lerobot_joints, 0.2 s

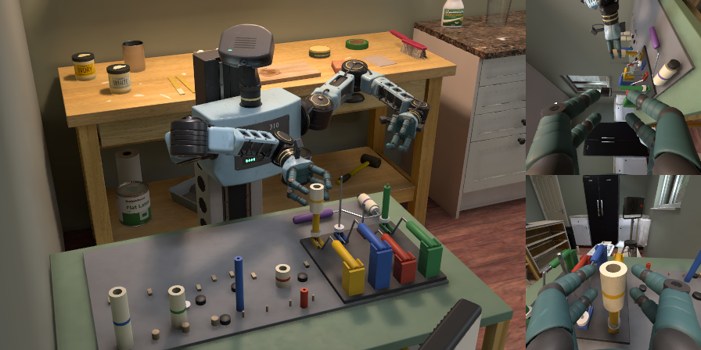R joints 122 24 -108 134 -143 103 26, 480 -65 162, 97 -13 -19, -13 -99 0, 47, tips 19 -32 131, 19 32 131, -19 31 131, -19 -31 131. L joints 72 123 -79 124 10 59 81, 363 310 177, 49 -87 -1, -2 0 -100, 34, tips 18 26 131, 19 -25 130, -19 -25 131, -19 25 131. Torso joints 511. Base. Camera 1610 -910 950, -76 46 -46, 53 85 -1
{"right_j1.pos": 121.8, "right_j2.pos": 24.2, "right_j3.pos": -107.8, "right_j4.pos": 134.4, "right_j5.pos": -143.1, "right_j6.pos": 103.2, "right_j7.pos": 26.1, "right_grip.pos": 42, "right_thumb_x.pos": 18.6, "right_thumb_y.pos": -31.9, "right_thumb_z.pos": 131.1, "right_index_x.pos": 18.6, "right_index_y.pos": 31.7, "right_index_z.pos": 131.1, "right_middle_x.pos": -18.6, "right_middle_y.pos": 31.3, "right_middle_z.pos": 131.1, "right_ring_x.pos": -18.6, "right_ring_y.pos": -30.8, "right_ring_z.pos": 130.7, "left_j1.pos": 72.2, "left_j2.pos": 123.1, "left_j3.pos": -78.9, "left_j4.pos": 124.3, "left_j5.pos": 10.4, "left_j6.pos": 59.0, "left_j7.pos": 80.8, "left_grip.pos": 31, "left_thumb_x.pos": 18.4, "left_thumb_y.pos": 25.8, "left_thumb_z.pos": 130.6, "left_index_x.pos": 18.6, "left_index_y.pos": -24.9, "left_index_z.pos": 130.4, "left_middle_x.pos": -18.6, "left_middle_y.pos": -25.3, "left_middle_z.pos": 130.7, "left_ring_x.pos": -18.6, "left_ring_y.pos": 25.4, "left_ring_z.pos": 130.6, "t1.pos": 510.9, "forward.pos": 0.0, "left.pos": 0.0, "turn_left.pos": 0.0}

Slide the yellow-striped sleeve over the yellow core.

{"right_j1.pos": 121.8, "right_j2.pos": 23.5, "right_j3.pos": -107.7, "right_j4.pos": 134.1, "right_j5.pos": -142.5, "right_j6.pos": 103.9, "right_j7.pos": 26.5, "right_grip.pos": 24, "right_thumb_x.pos": 18.6, "right_thumb_y.pos": -21.9, "right_thumb_z.pos": 130.6, "right_index_x.pos": 18.6, "right_index_y.pos": 19.7, "right_index_z.pos": 130.1, "right_middle_x.pos": -18.6, "right_middle_y.pos": 19.3, "right_middle_z.pos": 130.1, "right_ring_x.pos": -18.6, "right_ring_y.pos": -19.3, "right_ring_z.pos": 129.7, "left_j1.pos": 72.2, "left_j2.pos": 123.1, "left_j3.pos": -78.9, "left_j4.pos": 124.3, "left_j5.pos": 10.4, "left_j6.pos": 59.1, "left_j7.pos": 80.9, "left_grip.pos": 32, "left_thumb_x.pos": 18.4, "left_thumb_y.pos": 25.9, "left_thumb_z.pos": 130.6, "left_index_x.pos": 18.6, "left_index_y.pos": -25.0, "left_index_z.pos": 130.4, "left_middle_x.pos": -18.6, "left_middle_y.pos": -25.4, "left_middle_z.pos": 130.7, "left_ring_x.pos": -18.6, "left_ring_y.pos": 25.5, "left_ring_z.pos": 130.5, "t1.pos": 510.8, "forward.pos": 0.0, "left.pos": 0.0, "turn_left.pos": 0.0}
